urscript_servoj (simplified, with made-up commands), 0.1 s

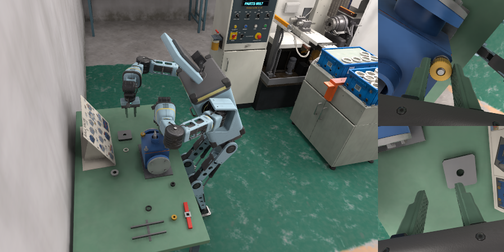R joints 122 19 -90 90 -83 92 -18, 505 -47 211, 0 0 -100, 100 -1 0, 38. L joints 122 34 -92 133 95 -87 -152, 331 104 180, 1 -1 -100, -94 -33 -1, 29. Torso joints 428. Base. Camera 649 1460 1357, -26 -73 -63, -96 28 8
right: servoj([2.1239, 0.3235, -1.5734, 1.5715, -1.4435, 1.6064, -0.3120])
right: rq_move(166)
left: servoj([2.1253, 0.5920, -1.6055, 2.3287, 1.6651, -1.5208, -2.6461])
left: rq_move(187)
set_torso([0.428])
set_base([0.000, 0.000, 0.0000])

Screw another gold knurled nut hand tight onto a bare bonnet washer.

right: servoj([2.1231, 0.3233, -1.5737, 1.5699, -1.4436, 1.6062, -0.3134])
left: servoj([2.1328, 0.5921, -1.6175, 2.3273, 1.6714, -1.5095, -2.6619])
left: rq_move(152)
